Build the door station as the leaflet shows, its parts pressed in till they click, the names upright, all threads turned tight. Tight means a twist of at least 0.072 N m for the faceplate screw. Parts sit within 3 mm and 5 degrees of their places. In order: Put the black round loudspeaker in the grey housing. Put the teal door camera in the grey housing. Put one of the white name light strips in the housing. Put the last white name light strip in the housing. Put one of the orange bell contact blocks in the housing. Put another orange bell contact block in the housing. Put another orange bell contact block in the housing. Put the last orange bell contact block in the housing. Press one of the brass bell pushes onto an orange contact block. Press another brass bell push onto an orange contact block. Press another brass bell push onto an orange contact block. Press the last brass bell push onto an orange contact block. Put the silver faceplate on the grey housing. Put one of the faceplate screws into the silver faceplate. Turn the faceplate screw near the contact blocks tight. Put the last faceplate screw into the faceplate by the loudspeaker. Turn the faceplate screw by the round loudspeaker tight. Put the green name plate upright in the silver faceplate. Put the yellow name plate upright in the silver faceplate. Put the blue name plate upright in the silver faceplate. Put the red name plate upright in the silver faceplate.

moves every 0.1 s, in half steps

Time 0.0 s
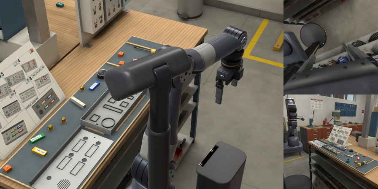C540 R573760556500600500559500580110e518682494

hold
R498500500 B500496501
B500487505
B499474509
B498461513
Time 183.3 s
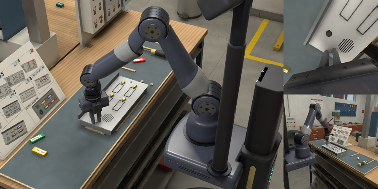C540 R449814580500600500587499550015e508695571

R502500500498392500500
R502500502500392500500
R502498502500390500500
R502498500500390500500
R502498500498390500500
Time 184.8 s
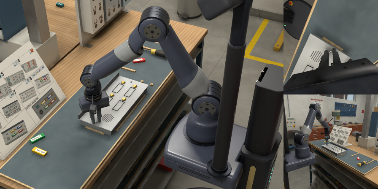C540 R449814580501600500411500454015e508695571

R502500500500392500500
R502500500500398502500
R502498500498436502500
hold
R502498502500498500500
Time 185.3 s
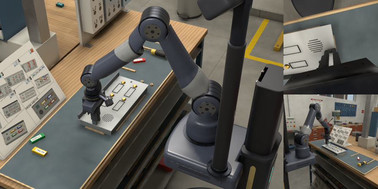C540 R449814580500600500461500408015e508695571

hold
R502500500500500500485
hold
hold
hold
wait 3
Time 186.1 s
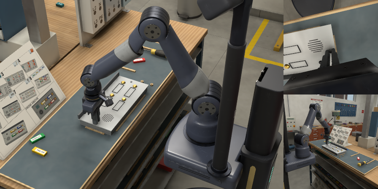C540 R449814580500600500461500408008e508695571

hold
R502498500500508500500
R502498500500546500500
R502498500500586500500
R502498502500604500500
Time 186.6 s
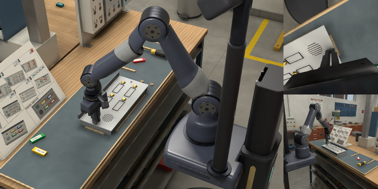C540 R449814580500600500433500426008e508695571

R502498502502610500500
R502498502502610500500
R502498500500610500500
R502498500500608500500
R502498500500608500500
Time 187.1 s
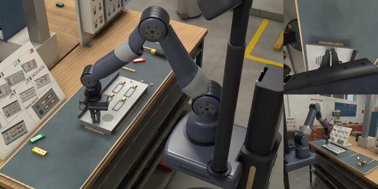C540 R449814580500600500402500519008e508695571

R502498502500610500500
R502498502500608500500
R502498502500610500500
R502498500500610500500
R502498500500608500500
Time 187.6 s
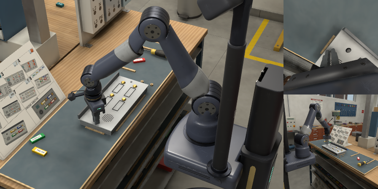C540 R449814580500600500467500594008e508695571

R502498500500608498500
R502498500500608500500
R502498500500608500500
R502498500500610500500
R502498500500610500500
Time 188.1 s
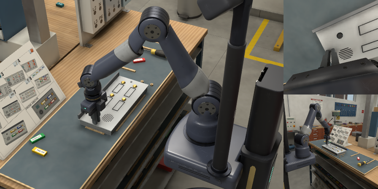C540 R449814580500600500564500577008e508695571

R502498500500610500500
R502498500502610500500
R502498500502610500500
R502498500500608500500
R502498500500608500500
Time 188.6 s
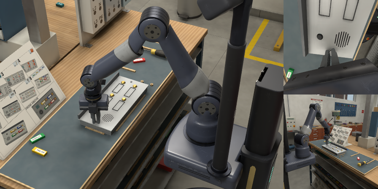C540 R449814580500600500599500484008e508695571

R502498500500608500500
R502498500500610500500
R502498500500610500500
R502498500500608500500
R502498500502600500500
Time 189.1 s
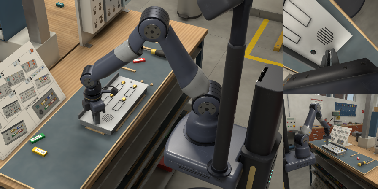C540 R449814580500600500537500407008e508695571

R500496500502564500500
R500496500500522500500
hold
hold
R502496500500500502510
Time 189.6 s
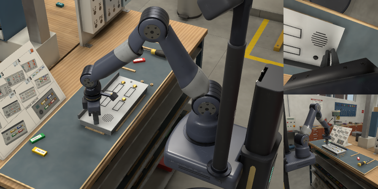C540 R449814580501600500509500400008e508695571

R502496500500500502507
R502498500
hold
R502500502500474500500
R502500502500430500500
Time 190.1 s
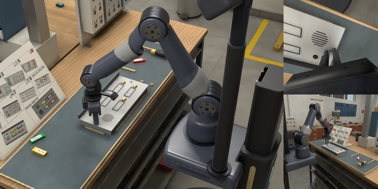C540 R449814580500600500517500401015e508695571

R502500500500402500500
R502498500500392500500
R502498500498390500500
R502498502498390500500
R502500502500390500500
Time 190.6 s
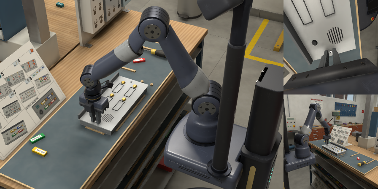C540 R449814580500600500591500460015e508695571

R502500500500390500500
R502498500498392500500
R502498500498392500500
R502498500500390500500
R502500500500390500500
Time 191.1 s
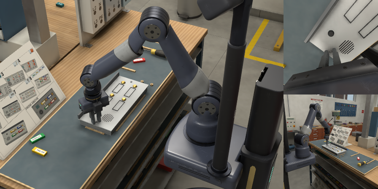C540 R449814580500600500581500559015e508695571

R502500502500390500500
R502498502498390500500
R502498500498390500500
R502498500500392502500
R502500500500392502500
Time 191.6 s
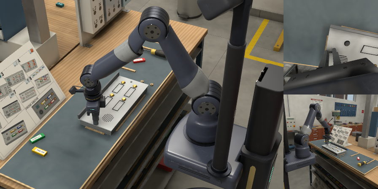C540 R449814580500600500491500600015e508695571

R502500500500390500500
R502498502500390500500
R502498500500392500500
R502498500500390500500
R502500500500390500500
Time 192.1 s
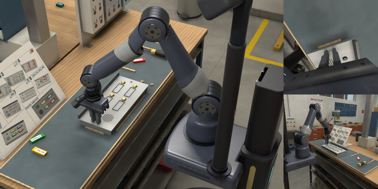C540 R449814580500600500410500543015e508695571

R502498502498390500500
R502498502498392500500
R502500500500390500500
R502500500500390500500
R502498500500390500500
